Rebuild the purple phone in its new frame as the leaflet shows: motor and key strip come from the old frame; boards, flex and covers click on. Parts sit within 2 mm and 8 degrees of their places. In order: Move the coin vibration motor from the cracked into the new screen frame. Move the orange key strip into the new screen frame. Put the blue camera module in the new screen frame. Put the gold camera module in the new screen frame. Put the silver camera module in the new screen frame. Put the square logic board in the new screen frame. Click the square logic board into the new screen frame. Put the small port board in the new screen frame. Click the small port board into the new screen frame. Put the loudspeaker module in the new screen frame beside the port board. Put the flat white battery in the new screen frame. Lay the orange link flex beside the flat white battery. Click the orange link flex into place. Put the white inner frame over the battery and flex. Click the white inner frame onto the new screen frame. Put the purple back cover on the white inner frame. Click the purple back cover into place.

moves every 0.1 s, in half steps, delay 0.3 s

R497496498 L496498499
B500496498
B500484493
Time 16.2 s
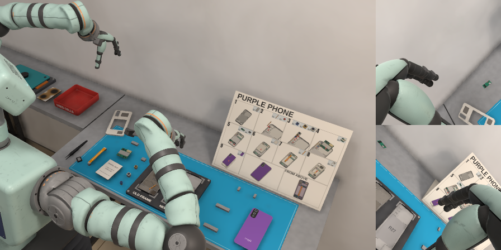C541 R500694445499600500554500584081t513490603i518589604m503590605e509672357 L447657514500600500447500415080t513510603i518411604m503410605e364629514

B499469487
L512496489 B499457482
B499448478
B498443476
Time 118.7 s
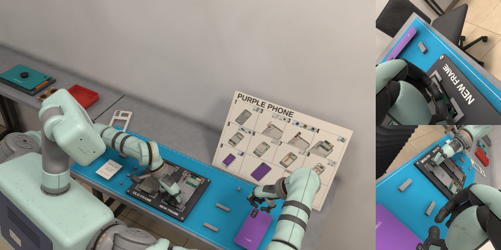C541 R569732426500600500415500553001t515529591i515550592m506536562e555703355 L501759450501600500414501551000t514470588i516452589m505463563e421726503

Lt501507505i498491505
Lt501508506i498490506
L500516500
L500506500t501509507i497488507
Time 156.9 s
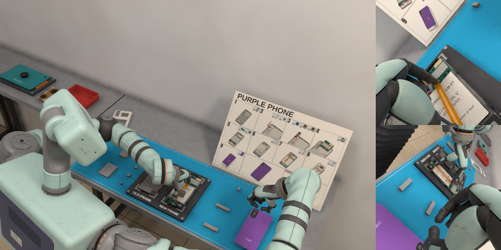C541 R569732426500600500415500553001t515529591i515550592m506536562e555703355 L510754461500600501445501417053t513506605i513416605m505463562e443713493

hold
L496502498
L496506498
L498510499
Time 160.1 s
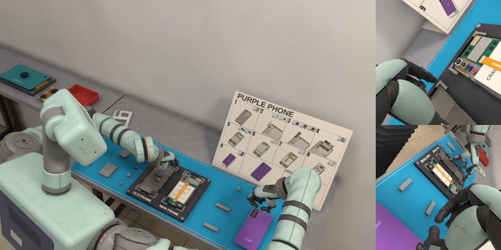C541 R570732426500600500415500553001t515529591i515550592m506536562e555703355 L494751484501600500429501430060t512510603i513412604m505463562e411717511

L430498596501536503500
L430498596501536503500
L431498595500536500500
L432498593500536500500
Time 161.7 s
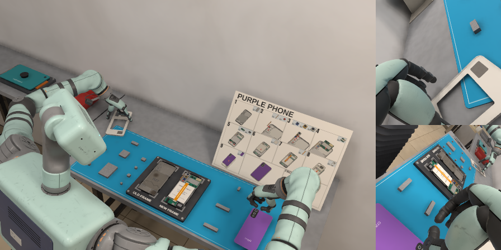C541 R569732426500600500415500553001t515529591i515550592m506536562e555703355 L443756555501600499401501512060t512510603i513412604m505463562e366712512

L499498497
L499504497
L497510496500502500500
L497512496
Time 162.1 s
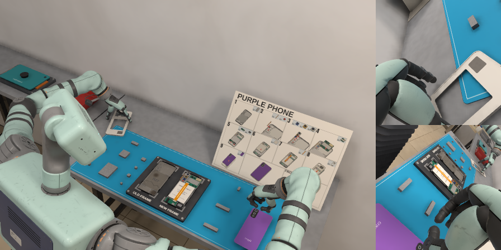C541 R569732426500600500415500553001t515529591i515550592m506536562e555703355 L443756556500600500401500512060t512510603i513412604m505463562e366712512

L499510497
hold
hold
hold
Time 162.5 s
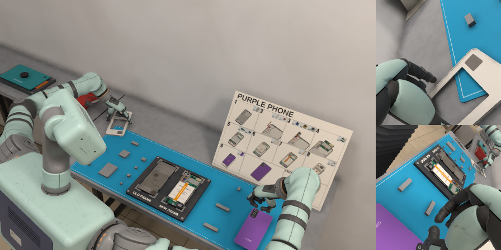C541 R569732426500600500415500553001t515529591i515550592m506536562e555703355 L443759555500600500401500513060t512510603i513412604m505463562e366714512

Lt500496501i500506501
hold
Lt500494501i500505501
Lt500495501i500505501
Lt500498500i500501500
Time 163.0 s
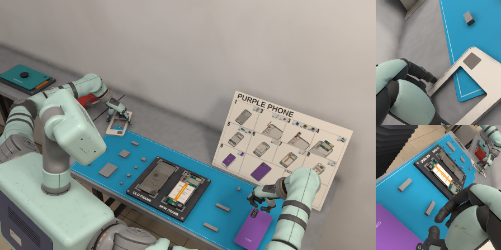C541 R569732426500600500415500553001t515529591i515550592m506536562e555703355 L443759555500600500401500513056t513508604i513415605m505463562e366714512

Lt500498500
Lt500497500
hold
Lt500497500i500502501
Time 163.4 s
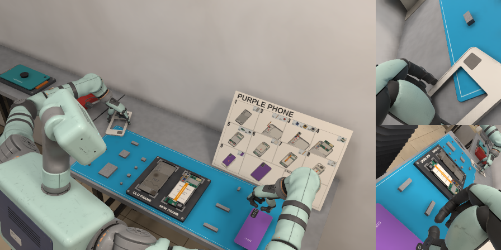C541 R569732426500600500415500553001t515529591i515550592m506536562e555703355 L443759555500600500401500513052t513505604i513417605m505463562e366714512

hold
hold
L498492499t500497501i500503501
L498486499
L499480497i500504501
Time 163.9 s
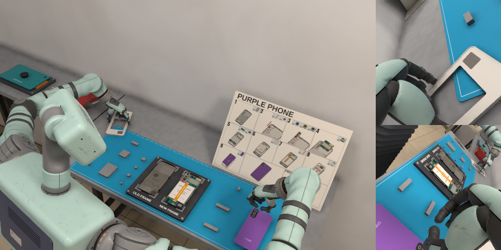C541 R569732426500600500415500553001t515529591i515550592m506536562e555703355 L443759555500600500401500513051t513504604i513417605m505463562e366714512

L497476496
L496472498
L498476499
hold
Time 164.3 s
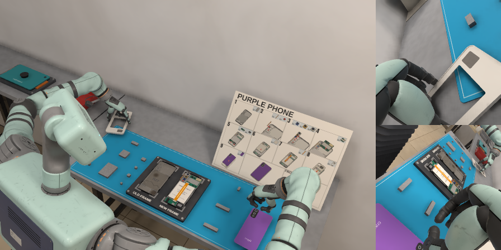C541 R569732426500600500415500553001t515529591i515550592m506536562e555703355 L443757555500600500401500513051t513504604i513417605m505463562e366712512

Li500504501
Lt500496501
Li500505500
Li500503500
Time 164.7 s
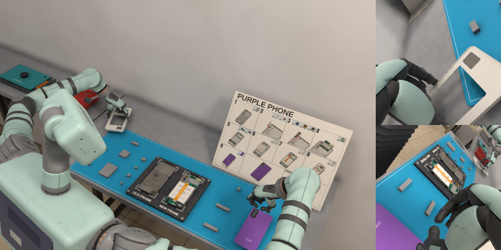C541 R569732426500600500415500553001t515529591i515550592m506536562e555703355 L443753555500600500401500513051t513504604i513417605m505463562e366711512

L499488497t500494501i500504501
L501478494t500492501i500505502m500500497
L509472482502502501500i500506502
L521472470503504499500i500508501
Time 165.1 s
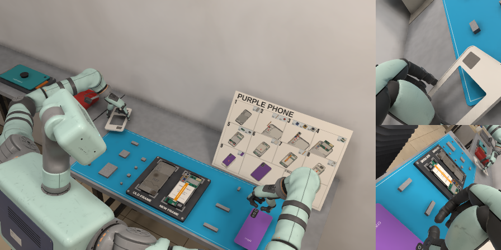C541 R569732426500600500415500553001t515529591i515550592m506536562e555703355 L443753555500600500401500513051t512504605i513418605m505463562e366710512

L533480456501506498500i500504500m500500497
L540488442501508498500t500506499i500495498m500500499
L549494431503508499500m500500504
L554496425503510499500
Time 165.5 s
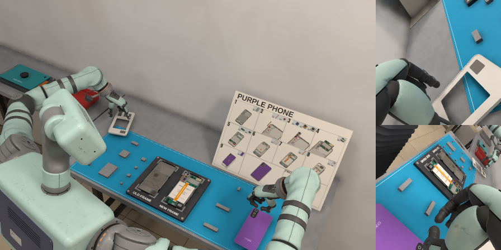C541 R569732426500600500415500553001t515529591i515550592m506536562e555703355 L446748551500600501401500515041t513497605i513424607m505463559e366708513

L556496421503510499500
L557496419503510499500m500500501
L557498419501510498500
L558496422501510498500
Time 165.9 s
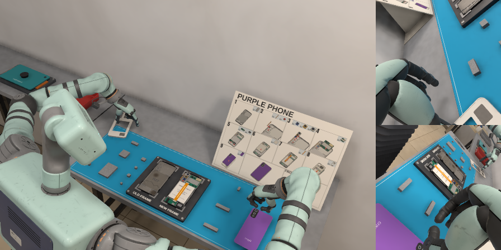C541 R569732426500600500415500553001t515529591i515550592m506536562e555703355 L458747536500600503402500522049t513503605i513418605m505463562e369710513

L556496421503510499500
L556496421503510499500
L556496421503510499500
L556498421503510499500
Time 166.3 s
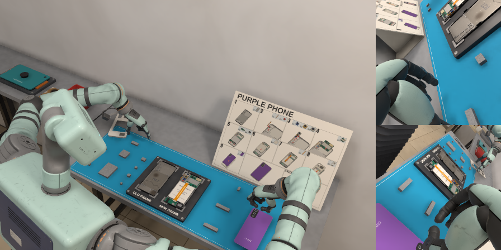C541 R569732426500600500415500553001t515529591i515550592m506536562e555703355 L471747519501600505404500529050t513503604i513418605m505463563e378712515

L556498421503510499500
L556496421502510496500
L556496421502510496500
L556496421503510499500
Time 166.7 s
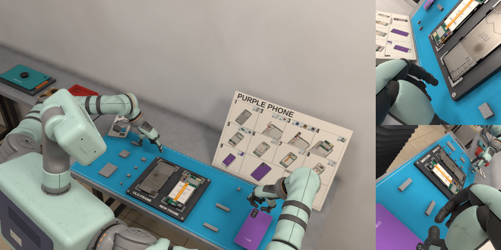C541 R569732426500600500415500553001t515529591i515550592m506536562e555703355 L484748501501600507407499536050t513503604i513418605m505463563e392714515

L555496423503510499500
L555498423503510499500
L550498427503508499500
L544498435502508496500
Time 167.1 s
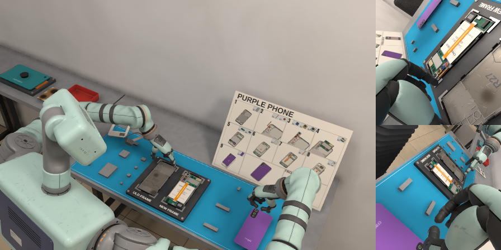C541 R570732426500600500415500553001t515529591i515550592m506536562e555703355 L497747484503600509410498543050t513503604i513418605m505463562e409715512

L536500445502506496500
L529502454501504498500
L521506470
L511512483
